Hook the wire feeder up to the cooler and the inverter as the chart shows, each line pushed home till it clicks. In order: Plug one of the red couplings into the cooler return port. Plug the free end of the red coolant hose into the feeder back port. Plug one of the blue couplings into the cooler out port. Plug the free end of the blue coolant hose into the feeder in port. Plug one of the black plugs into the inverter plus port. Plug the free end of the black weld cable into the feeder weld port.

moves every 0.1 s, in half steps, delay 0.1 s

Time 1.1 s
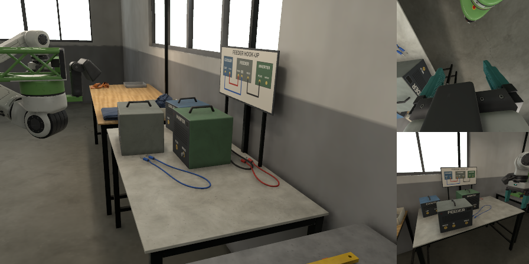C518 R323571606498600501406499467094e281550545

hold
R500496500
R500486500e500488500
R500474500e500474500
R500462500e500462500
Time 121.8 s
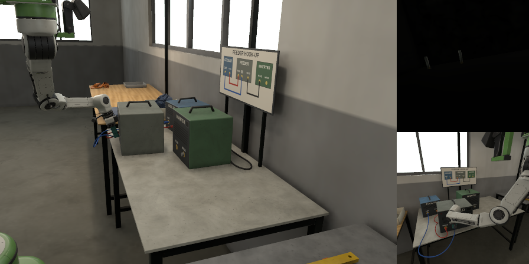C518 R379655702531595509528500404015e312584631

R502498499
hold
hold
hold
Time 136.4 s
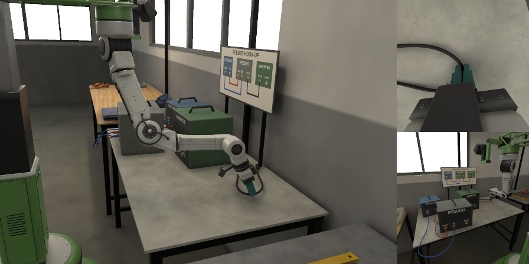C518 R560662543541591505512500401008e454597541

R418502469500536500500e422542556
R415502479498536501500e425538572
R413502487498536501500e432534589
R413502494498534501500
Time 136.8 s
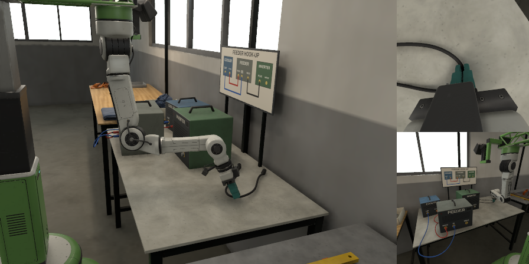C518 R542662537541591494485500401008e436606553

R412504500499534503500
R411504505499534503500
R411502510500532500500e463494627
R413502516500532500500
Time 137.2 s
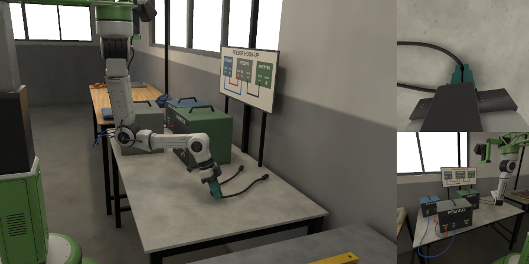C518 R523663537538591484461500408008e425610578

R412504519499530503500
R416504521499528503500
R424504523499526503500e472472582
R443504518499520503500
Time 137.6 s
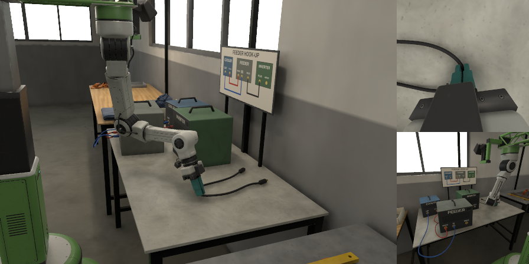C518 R505663541533591476441500419008e418605602

R463502512498512501500
R480500506
R494500502500502500500
hold
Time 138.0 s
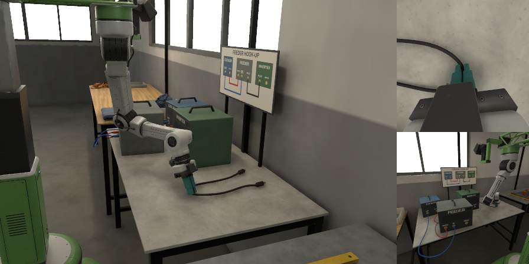C518 R498663543531591473435500424008e415602611

hold
hold
hold
B497501500
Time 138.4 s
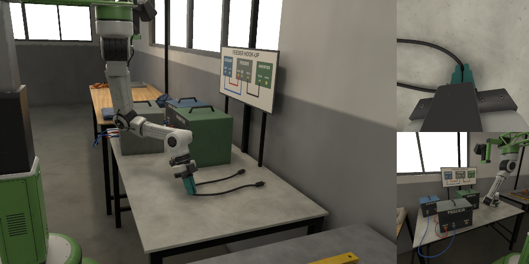C518 R498663543530591473435500424008e415602611

B488503500
B475507500
B464511500
B455513500
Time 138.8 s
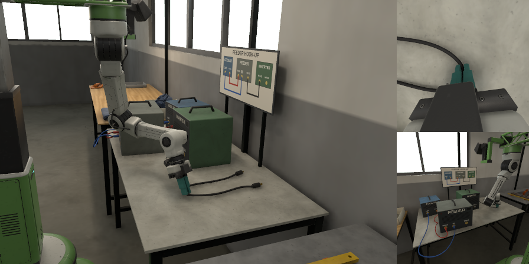C518 R490663543530592473435500424008e409602611

B448515500
B444516500
B444516501
B448515501
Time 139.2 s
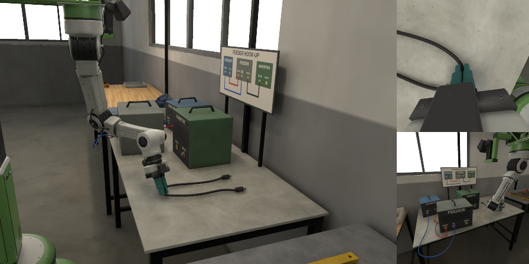C518 R465663541530591473435500424008e386602609

B454513500
B463511500
B475507500
B488503500
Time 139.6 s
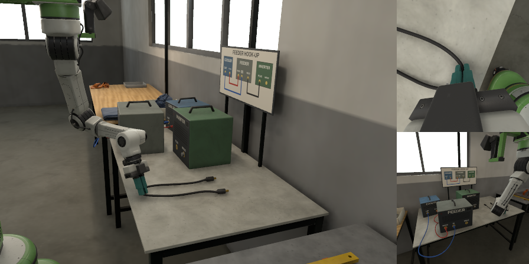C518 R446663539531591473435500424008e365602607

hold
hold
hold
hold
